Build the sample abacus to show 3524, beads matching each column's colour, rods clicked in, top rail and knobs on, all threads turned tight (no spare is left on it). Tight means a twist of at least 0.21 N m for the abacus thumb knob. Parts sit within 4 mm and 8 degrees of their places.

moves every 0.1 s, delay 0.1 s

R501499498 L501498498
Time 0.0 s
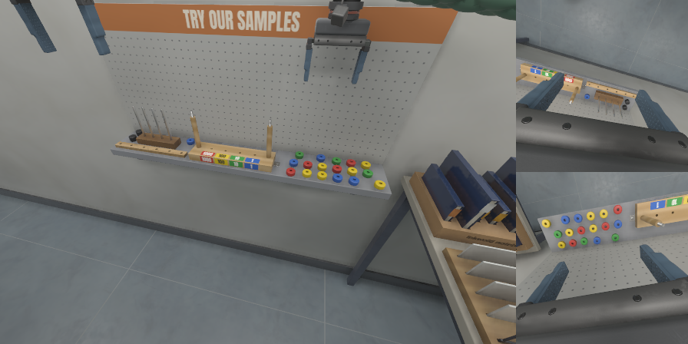C540 R543545396500600500401500517110e643507319 L409523368500600500401500517110e329478270 E510540

R501497498 L501497498
R501493499e497497504 L501493499e503492506
R501487499e497491504 L501487499e503486506
R501481498e497485504 L501481498e503480506
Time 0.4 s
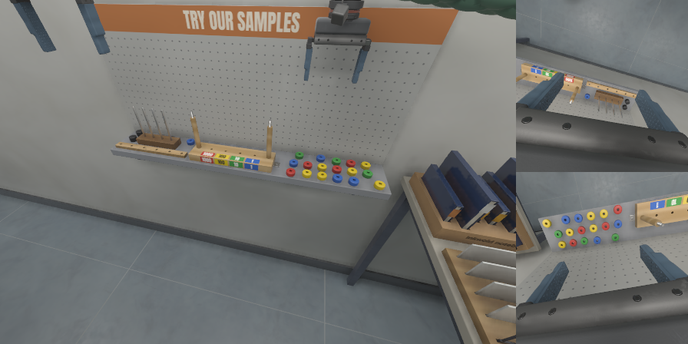C540 R543544396500600500401500517110e642508319 L410523368500600500401500517110e329479270 E510540

R501477498e497482504 L501476498e503477506
R501471498e496479504 L501471498e504474506
R501472499e496479504 L501472498e504474506
R501477499e496481505 L501477498e504476506
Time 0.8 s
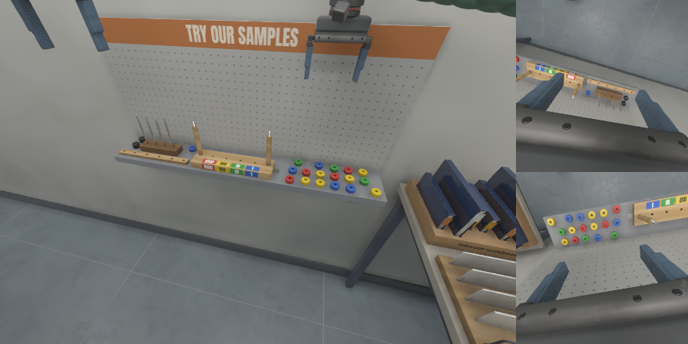C540 R543543396500600500401500517110e642508319 L410521368500600500401500517110e330479270 E510540

R500479499e496482505 L501478499e503476506
R500478499e497482504 L501477499e503476506
R501477498e497481504 L501476499e503476506
R501477498e497481504 L501477498e503476506
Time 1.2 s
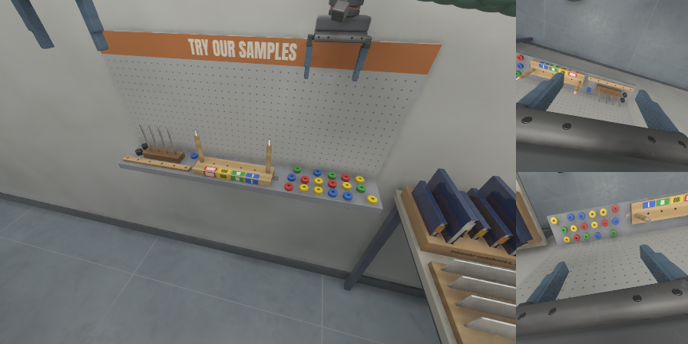C540 R543543396500600500401500517110e642507319 L410521368500600500401500517110e330478270 E510540

R501477498e497481504 L501478498e503476506
R501477498e497481504 L501477498e503476506
R501477499e497481504 L501477498e503476507
R501477499e497481505 L501477498e503476507
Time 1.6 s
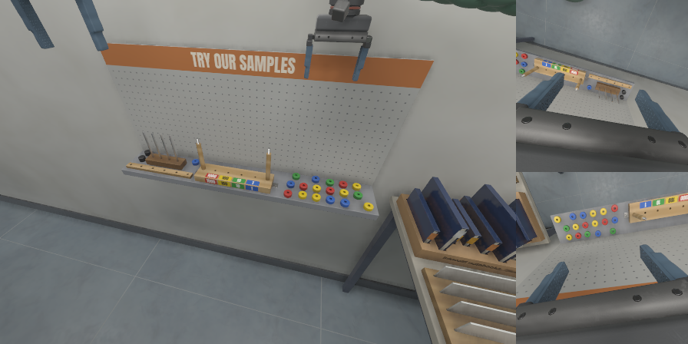C540 R543543396500600500401500517110e642506319 L410521368500600500401500517110e330478269 E510540

R501477499e497481504 L501477498e503476507
R501477498e497481504 L501476499e504476507
R501478498e497482504 L501477498e504476507
R501478498e497482504 L501477498e503476506
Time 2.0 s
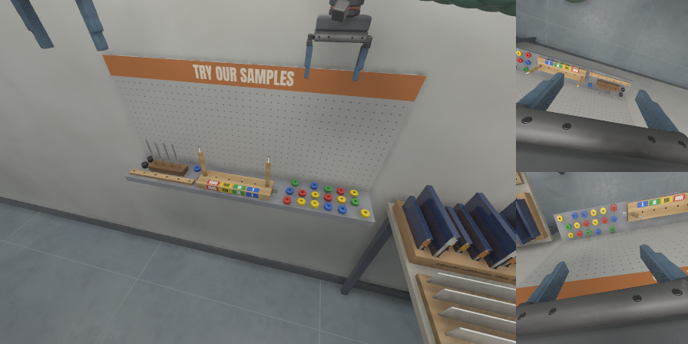C540 R543543396500600500401500517110e642507319 L410521368500600500401500517110e330479269 E510540

R501478498e497482505 L501478498e503476507
R501481498e497482505 L501481498e502477508
R501486499e497485505 L501485498e502480508
R501492499
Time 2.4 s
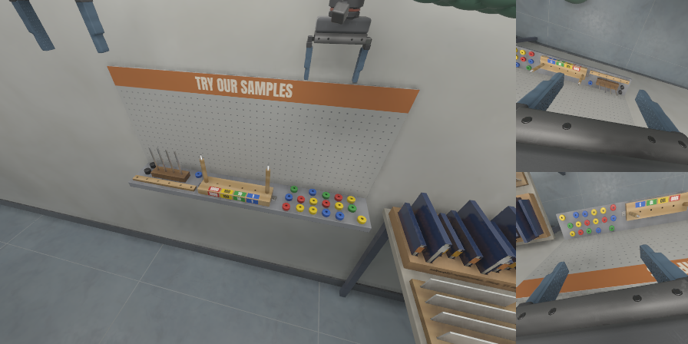C540 R543544396500600500401500517110e642507319 L410522368500600500401500517110e329478269 E510540

L501497499
L501498499
hold
hold
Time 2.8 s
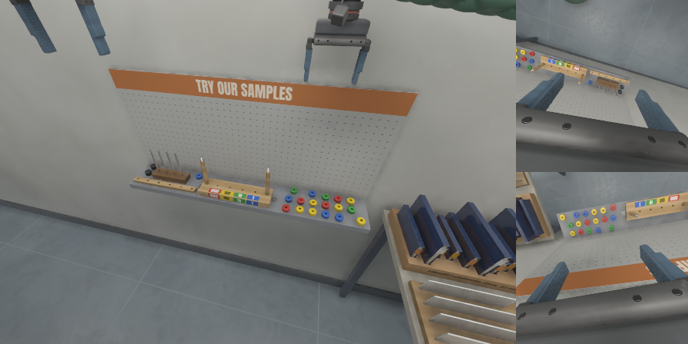C540 R543545396500600500401500517110e643507319 L409523368500600500401500517110e329478270 E510540

hold
B500502500
B500508499
B501516498
B502525496
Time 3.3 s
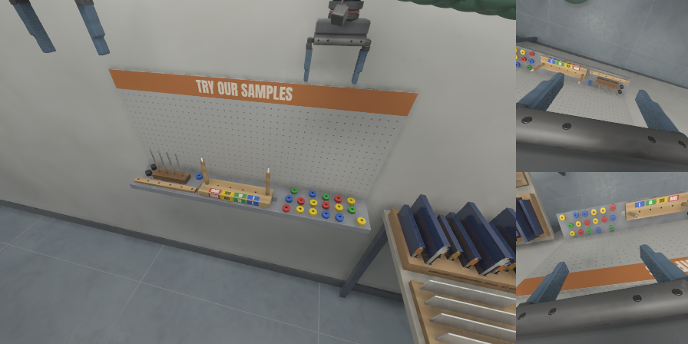C540 R543545396500600500401500517110e641507319 L409523368500600500401500517110e328479270 E510540

B502532495
B502539495
B502543495
B502549493
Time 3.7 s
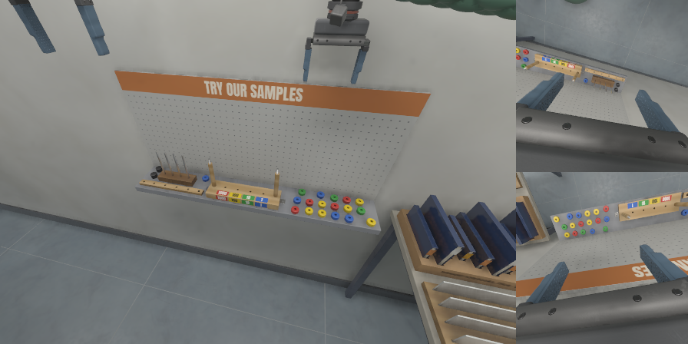C540 R543545396500600500401500517110e639507320 L409523368500600500401500517110e326479270 E510540

B503551493
B503553493
B503552493
B502552493
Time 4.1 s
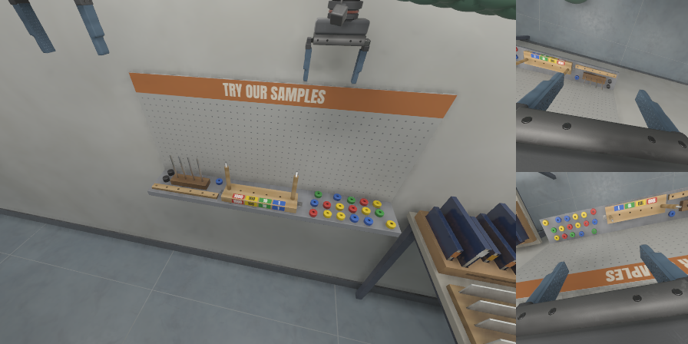C540 R543544396500600500401500517110e642507319 L409523368500600500401500517110e329479270 E510540

B502548494
B502544494
B502539495
B502533496
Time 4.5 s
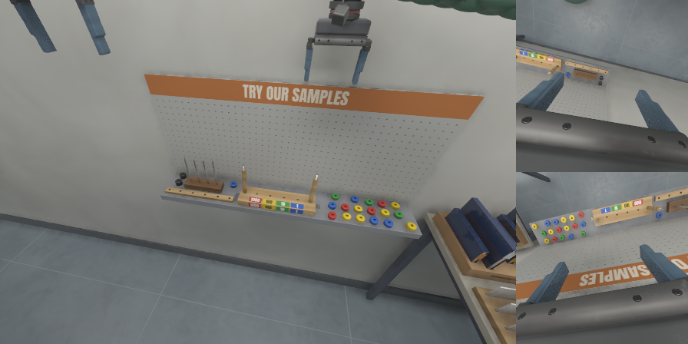C540 R544545396500600500401500517110e644507318 L410523367500600500401500517110e330478269 E510540

B502524497
B501516498
R503499498 B500508499
hold
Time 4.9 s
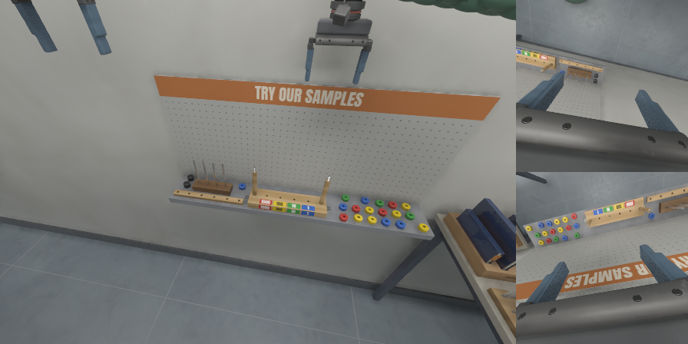C540 R544545396500600500401500517110e644507318 L410523367500600500401500517110e331478270 E510540

hold
hold
hold
hold
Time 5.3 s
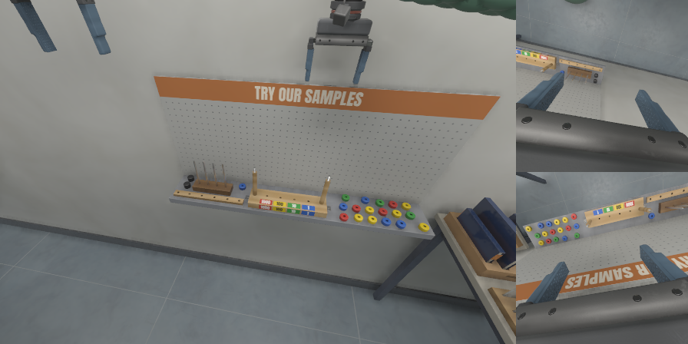C540 R544545396500600500401500517110e643507319 L410522367500600500401500517110e329478270 E510540

hold
hold
hold
hold
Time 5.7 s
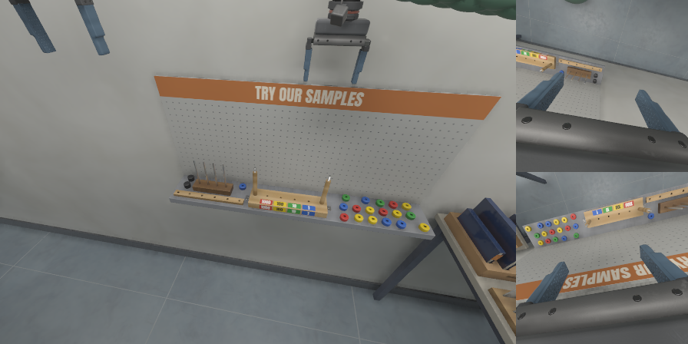C540 R543545396500600500401500517110e643507319 L409523368500600500401500517110e330479269 E510540

R501499498 E489504
L500499499 E470510
E456515
E459514
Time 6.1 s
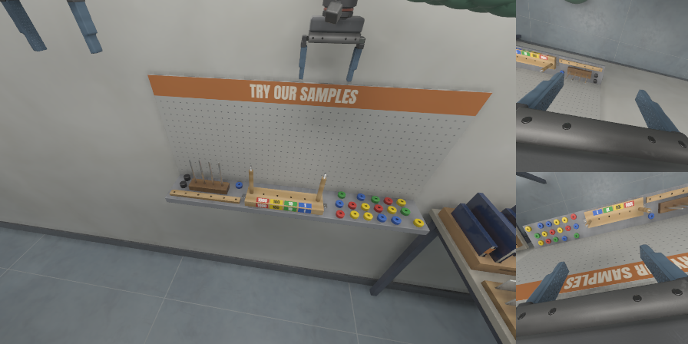C541 R537545398500600500401500513110e639507325 L404523364500600500401500513110e328478263 E508541

hold
hold
hold
hold
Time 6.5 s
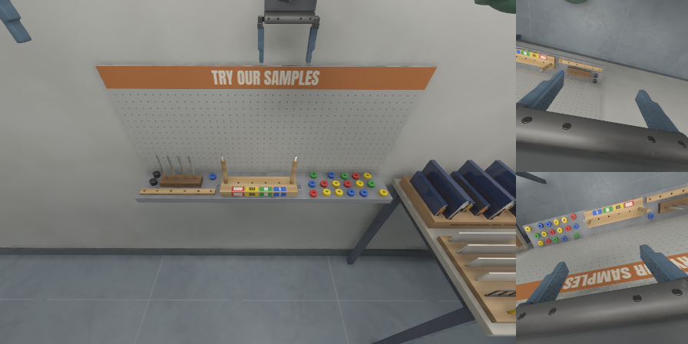C544 R514544402500600500400500499110e625506344 L387522351500600500400500499110e326478240 E500544

hold
hold
hold
hold
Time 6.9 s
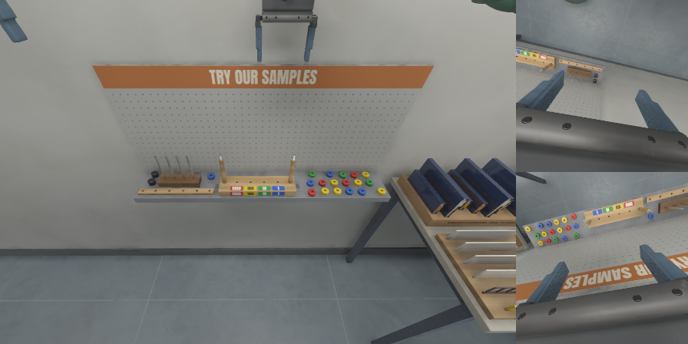C544 R513544402500600500400500499110e624506344 L386522350500600500400500499110e325478239 E500544

L501499498
L499499497500499500500
L496500496
L494501496501498499500
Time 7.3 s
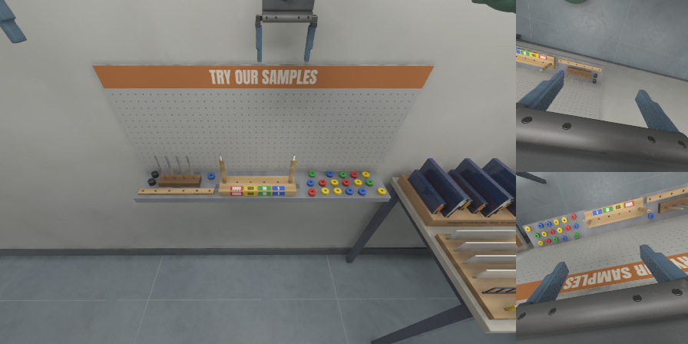C544 R513544402500600500400500499110e625506344 L386522350500600500400500498110e325478239 E500544

L492503496501498499500e498503501
L490504495500497499500
L489504494500497500500
L488506494500497499500e495508498
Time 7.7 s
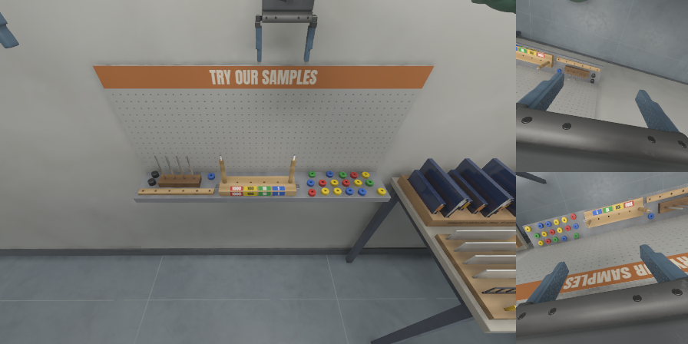C544 R513544402500600500400500499110e625506344 L382524349502600500400502494110e323481236 E500544

L486507494501496499500e495509496
L485508493501496499500e494511496
L484509492501496499500e493513496
L484512492500496498500e492515496
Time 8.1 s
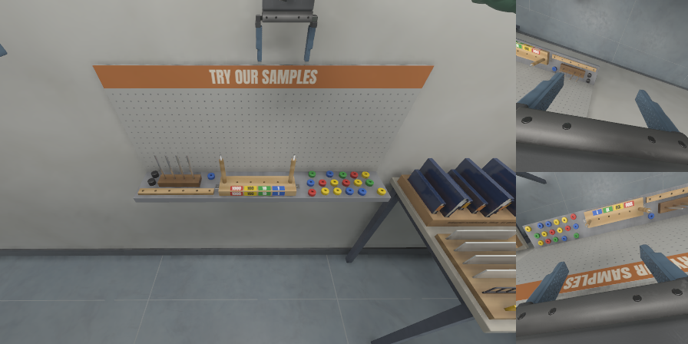C544 R513544402500600500400500499110e625506344 L375528347503600501401504489110e320486232 E500544

L484513493500495498500e492515497
L484515493500495498500e491518497
L484516493500495498500e491519497
L485519493500496498500e490522497
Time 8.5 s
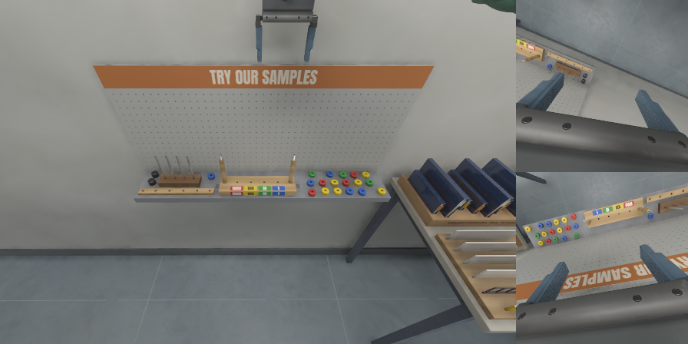C544 R513544402500600500400500499110e625506344 L368535344507600502402507482110e315495228 E500544

L486519493500496498500
L488522494500496497500
L490523495500496497500e490526501
L492524496499496497500e490528504
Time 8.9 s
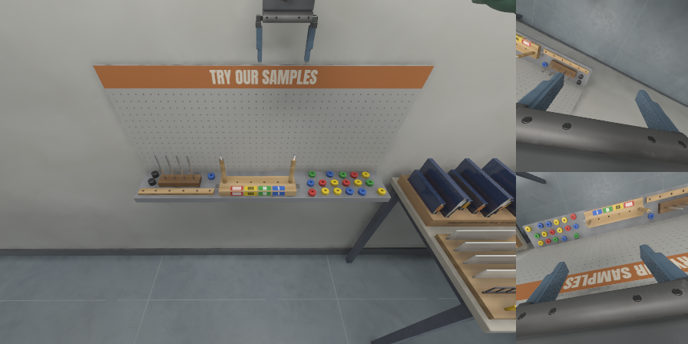C544 R513544402500600500400500499110e625506345 L362544343511599503403511477110e311506224 E500544

L494525497499497497500e490530506
L497527498499497498500e490532508
L500527499499498498500e490534510
L503527500499499497500e490538514
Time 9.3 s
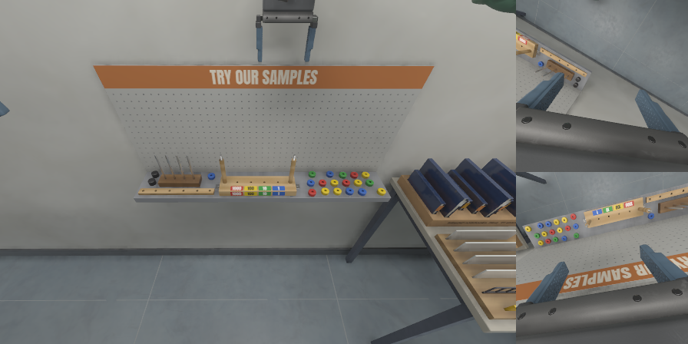C544 R513544402500600500400500499110e625506344 L360556342515599502405515472110e308518223 E500544

L505528502499499497500e490541516
L508527504500499498500e491541518
L511527505499500498500e492543523
L514525506e494540527
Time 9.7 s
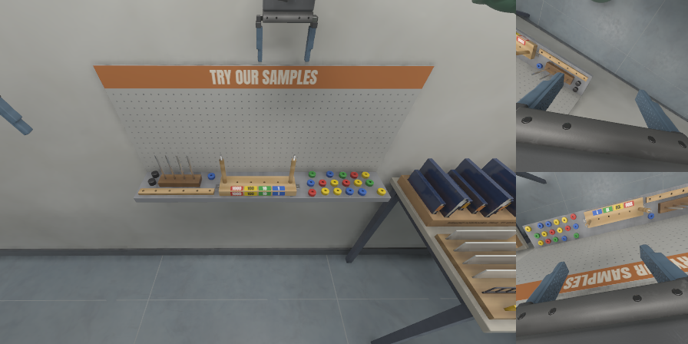C544 R513544402500600500400500499110e625506344 L362568344519598501406519470110e305530226 E500544

L517525507499501498500e495540528
L519523508e496538528
L522522509500502499500
L524521509499503500500
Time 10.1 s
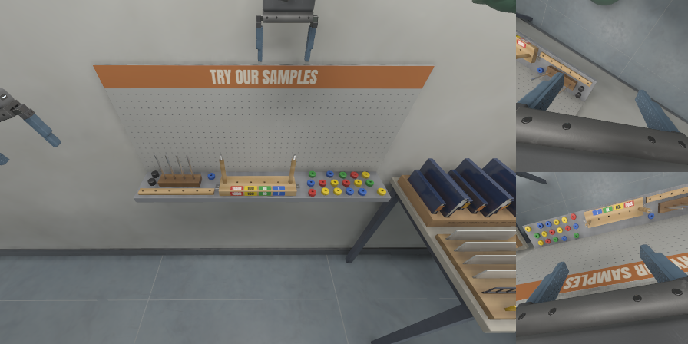C544 R513544402500600500400500499110e625506344 L368579348522598500406521471110e303544234 E500544

L525520509499503500500
Re495502504 L526518510500503500500e502526534
L527516510500503500500e503522534
L531515511500504501500e504520539
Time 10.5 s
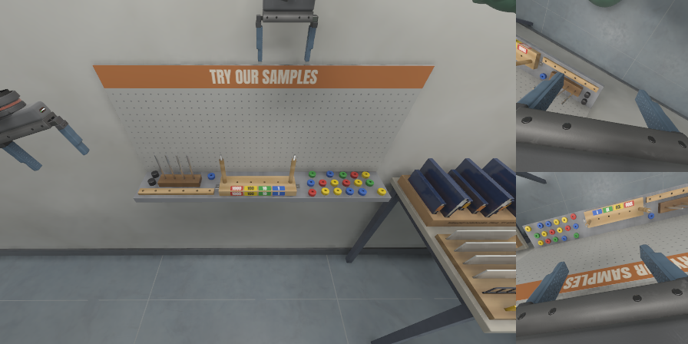C544 R513544402500600500400500499110e625506344 L377587352522598498405520475110e303554244 E500544

L532515511500504502500e506517541
L528510509501504502500e506513534
L528509508501504502500e507512534
L528508507500504502500e507508534
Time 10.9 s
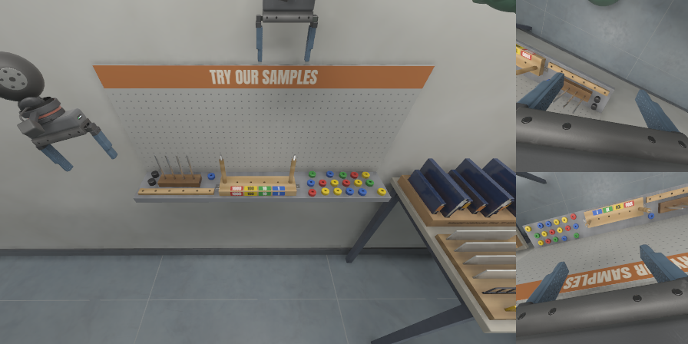C544 R513544402500600500400500499110e625506344 L390594357519598496404518481110e304560257 E500544

L526507507501504503500e509506535
L526506506501504503500e508505532
L525505505501504503500e509504531
L524503505501504503500e509500530
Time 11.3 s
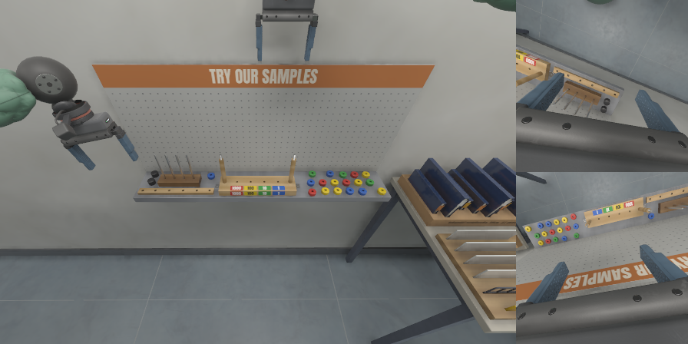C544 R513543402500600500400500499110e625506344 L401597360515599496402514486110e307561269 E500544

L522503504501503504500e509499529
L520502504501503504500e510499529
L519502503501503503500e509498525
L517501503502503503500e510497524
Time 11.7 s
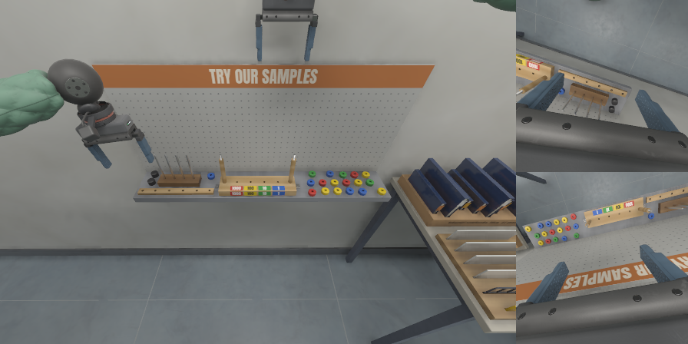C544 R513543402500600500400500499110e625505344 L409598362509600497401509492110e310560280 E500544

L516500502502503503500e509495522
L515500501501503503500e508497521
L513499502501502503500e510495521
L512500501501502503500e508496518
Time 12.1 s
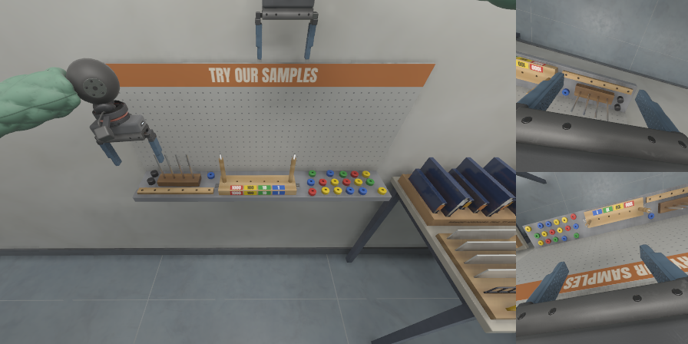C544 R513542402500600500400500499110e625505344 L415598364505600498400505496110e313556287 E500544

L510499500501502503500e506494515
L508500500
L507498501501501502500
L506498500
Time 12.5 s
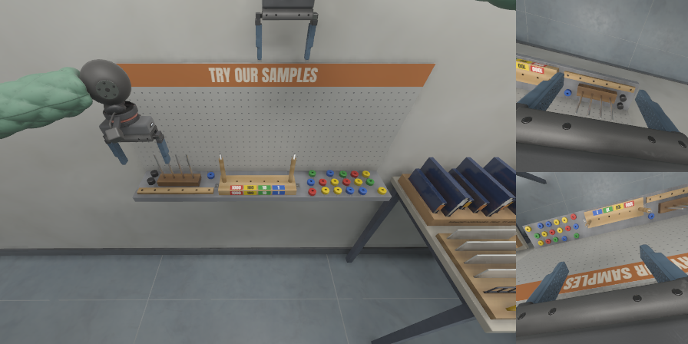C544 R513543402500600500400500499110e624505344 L419599364501600499400501498110e315555292 E500544

L504499499501501501500e503498507
L503498499
L502498499
hold
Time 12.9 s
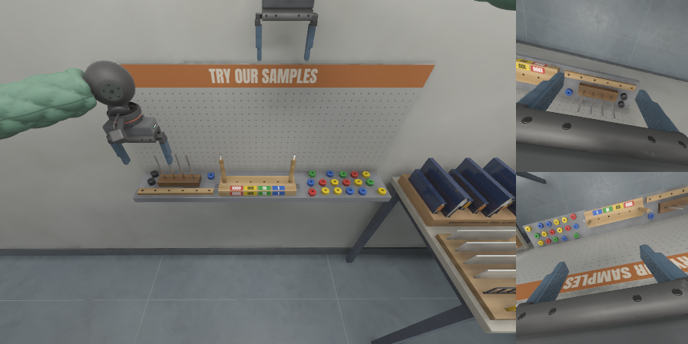C544 R513543401500600500400500499110e624505344 L420600364500600500400500499110e316554294 E500544

hold
hold
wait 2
L502497497
hold
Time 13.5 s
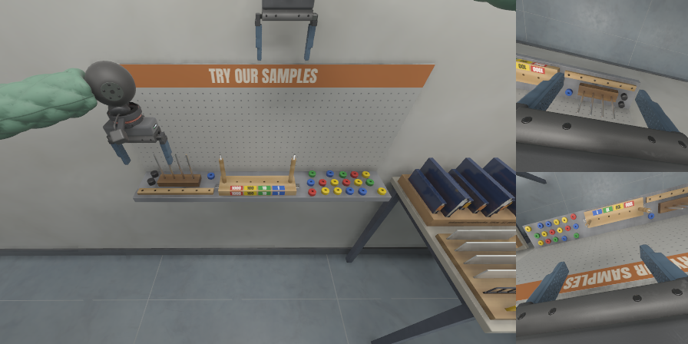C544 R513543402500600500400500499110e624505344 L420600365500600500400500499110e316554294 E500544

hold
L501498499
hold
R502500499500501500460 L501499500500500500460
R505506499501506500460 L502501504500500500460
R509515499503513500460 L504504510500500500460
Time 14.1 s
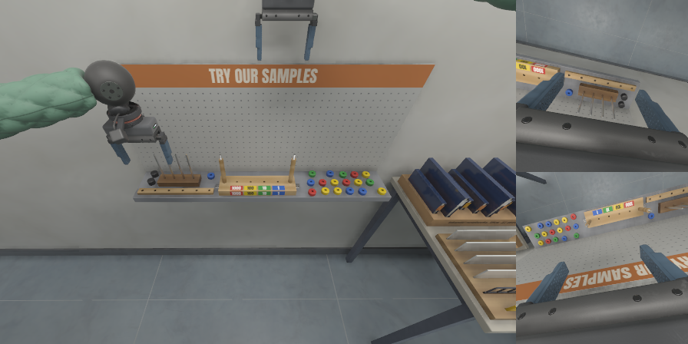C544 R513543402500600500400500499110e625505344 L420599364500600500400500499102e316554294 E500544

R515528500505523501460 L506509518500500500460
R520539501506531502460e517512495 L508513525500500500460
R523545502507536503500 L508516529500500501473
R522545501508537504500 L508516530
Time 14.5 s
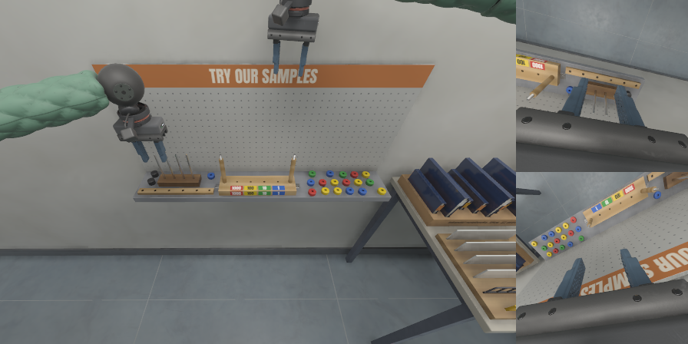C544 R518555402500600506405498530044e631509341 L422604372500600500400500499031e319556300 E500544

R522547500508538505500 L508517530
R522544501507537506500e517519494 L507515530
R522545501507538507500e516520494 L508516530
R523546500508538508500e516523494 L508516531
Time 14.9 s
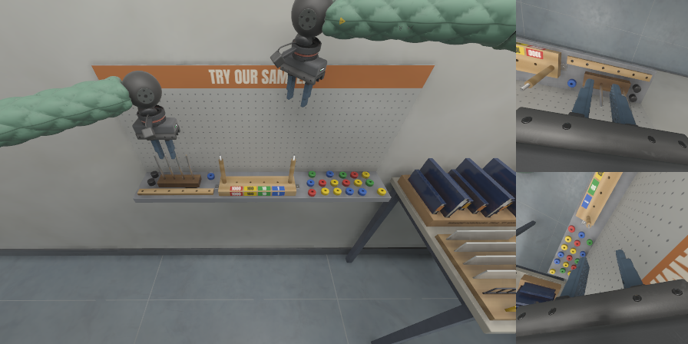C544 R527575403500599516434487574042e640516336 L425612385500600499400500499026e324559308 E500544

R522545501508537509500e515526495 L508516530
R522546501507537510500e515527495 L508515529
R522546501507536511500 L507514526
R523545501508536512500 L506511522
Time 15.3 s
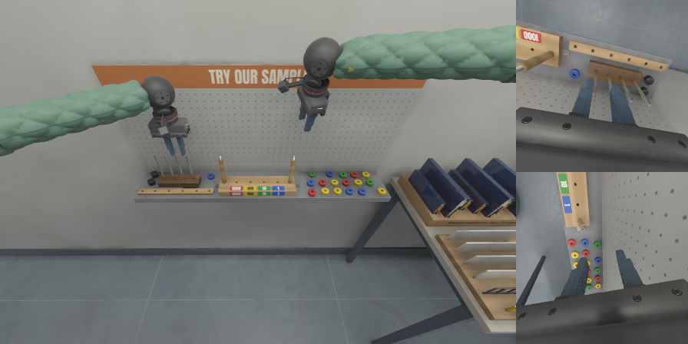C544 R536595404500596527485473595042e648525332 L427619398500600499400500499026e330563317 E500544

R523545500508536513500 L505507515
R523546500507536514500e513535493 L503503508
R522546500507535515500e511534493 L501500503
R522545501507534515500
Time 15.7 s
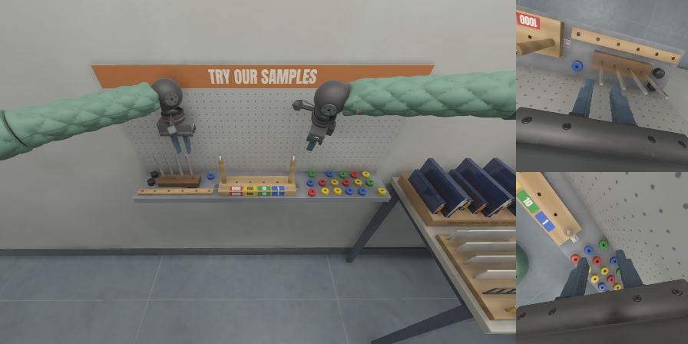C544 R545615405499593537540466585042e656538327 L429623405500600499400500499026e334565321 E500544

R523545501507534516500
R523546501508534517500
R523546501508534518500e511538487
R522544500508532519500e508537487
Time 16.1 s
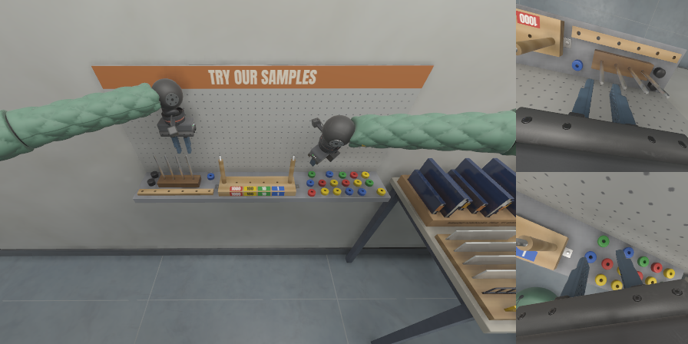C544 R554635406499588547582474551042e662554321 L429624406500600500400500499026e334565322 E500544

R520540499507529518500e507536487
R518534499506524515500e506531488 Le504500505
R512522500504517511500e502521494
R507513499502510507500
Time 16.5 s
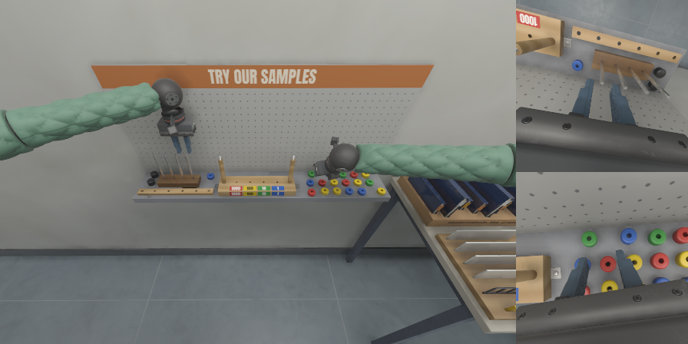C544 R563652406499583555599494510042e667567314 L429623406500600500400500499026e334564322 E500544

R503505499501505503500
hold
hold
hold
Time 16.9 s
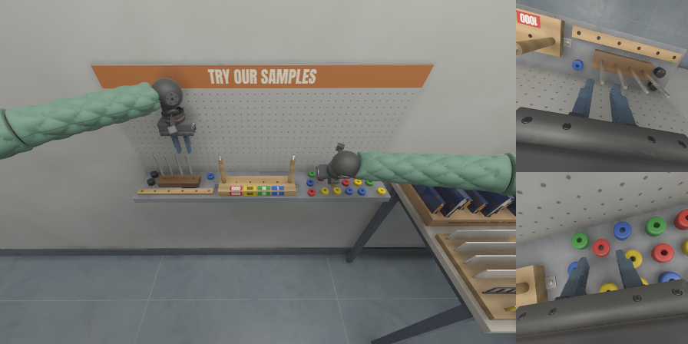C544 R565656406500582557600500500042e668570313 L429623406499600500400499499026e334564322 E500544

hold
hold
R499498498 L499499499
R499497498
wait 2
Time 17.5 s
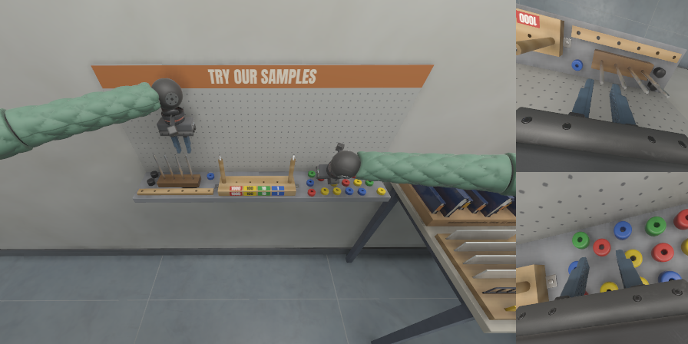C544 R565656406500582557600500501042e668570313 L429623406500600500400500499026e334564322 E500544

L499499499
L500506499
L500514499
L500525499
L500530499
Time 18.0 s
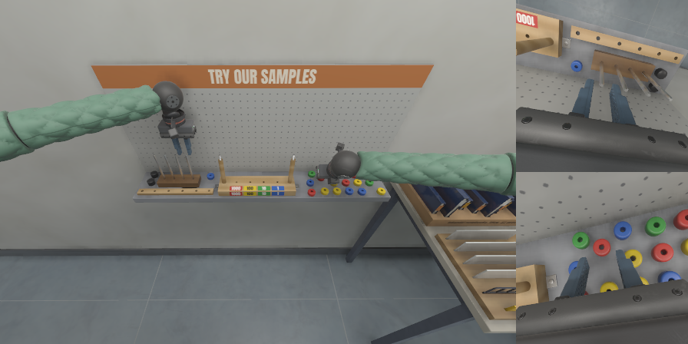C544 R565656406500582557600500501042e668570313 L429626406499600500400499499026e334565322 E500544

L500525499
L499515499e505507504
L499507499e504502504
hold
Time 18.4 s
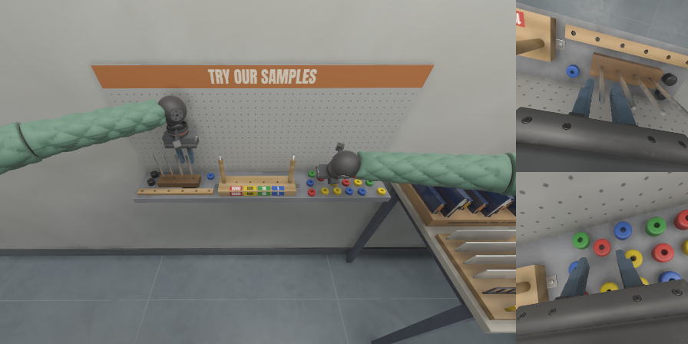C544 R565656406500582557600500501042e668570313 L429637406499600500400499499026e335570322 E500544

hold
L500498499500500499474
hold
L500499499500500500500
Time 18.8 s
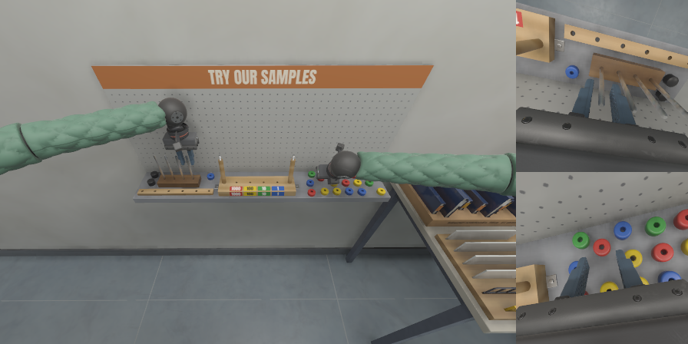C544 R565656406500582557600500501042e668570313 L429638406500600500400500499020e334570322 E500544

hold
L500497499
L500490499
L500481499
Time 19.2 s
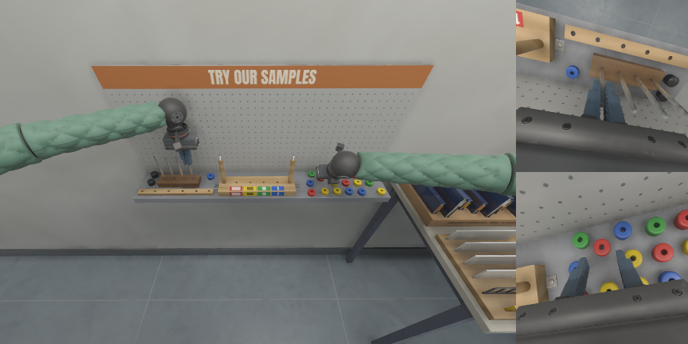C544 R565656406500582557600500501042e668570313 L429638406500600500400500499007e335570322 E500544

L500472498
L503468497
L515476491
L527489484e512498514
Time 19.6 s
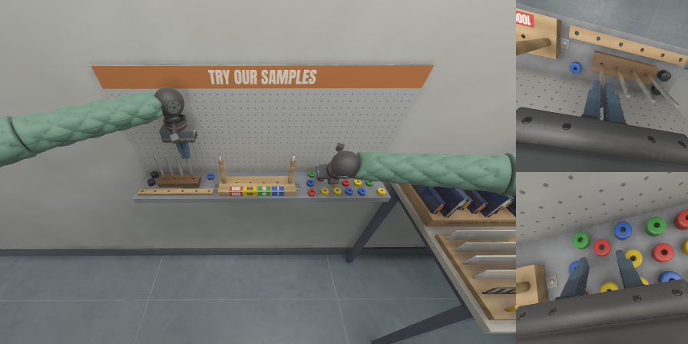C544 R565656406500582557600500501042e668570313 L429628406500600500400500499007e334566321 E500544

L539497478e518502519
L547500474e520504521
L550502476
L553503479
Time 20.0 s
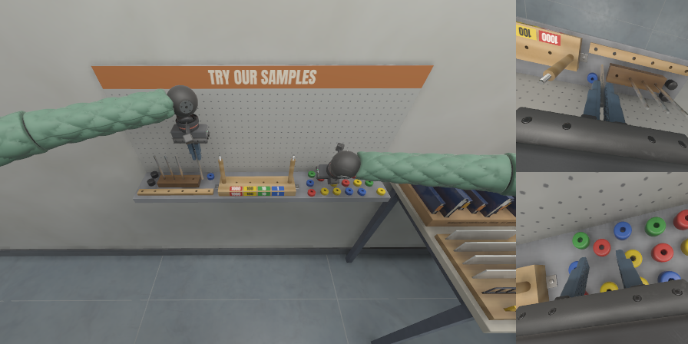C544 R565656406500582557600500501042e668570313 L444626398500600500400500499007e339566327 E500544

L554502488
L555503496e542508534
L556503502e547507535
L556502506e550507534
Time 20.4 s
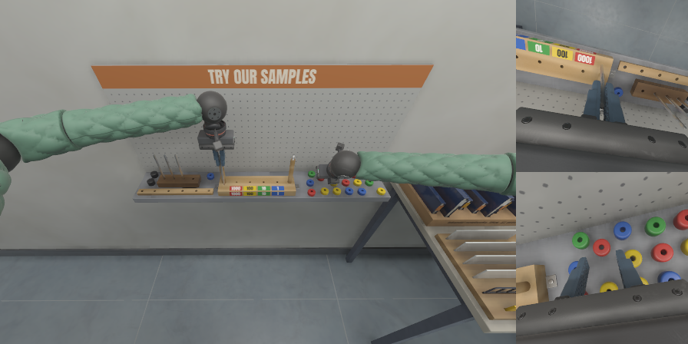C544 R565656406500582557600500501042e667570313 L466627393500600500400500499007e352569339 E500544

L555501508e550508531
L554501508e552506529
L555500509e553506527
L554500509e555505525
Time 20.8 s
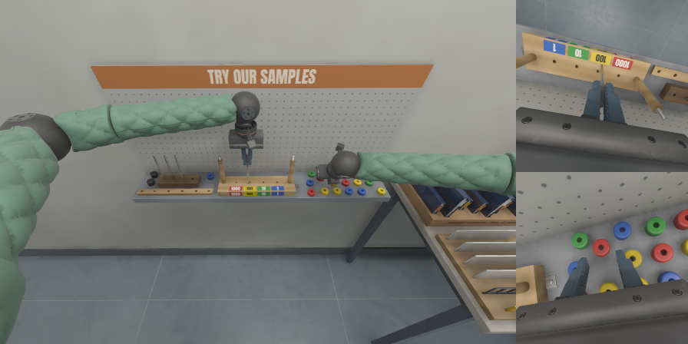C544 R564656406500582557600500501042e667570313 L490629396499600499400499499007e372570352 E500544

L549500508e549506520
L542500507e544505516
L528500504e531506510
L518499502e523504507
